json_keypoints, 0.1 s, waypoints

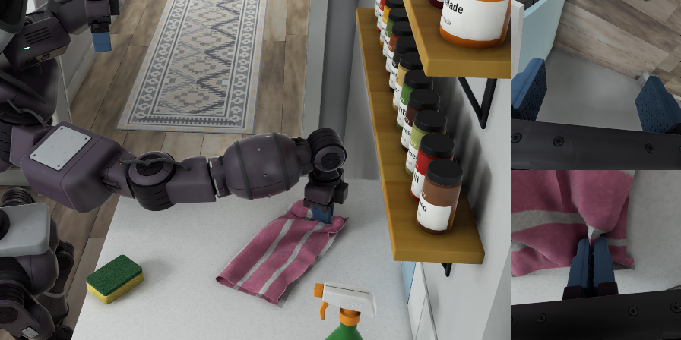R 882 -520 34, 4 2 -100, 63 78 4, 3. L 456 -52 269, 0 0 -100, 0 100 0, 94. Camera 501 -1605 990, 17 79 -59, 98 -20 1
{"right": {"points": [877.2, -522.8, 153.6, 874.8, -528.8, 33.2, 889.0, -511.3, 34.2]}, "left": {"points": [455.8, -52.1, 389.4, 455.9, 4.8, 269.4, 455.8, -109.2, 269.5]}}

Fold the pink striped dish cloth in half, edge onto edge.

{"right": {"points": [879.9, -515.8, 149.3, 876.8, -522.4, 28.9, 892.1, -503.4, 29.9]}, "left": {"points": [456.1, -52.3, 389.1, 456.1, 4.7, 269.1, 456.0, -109.3, 269.1]}}
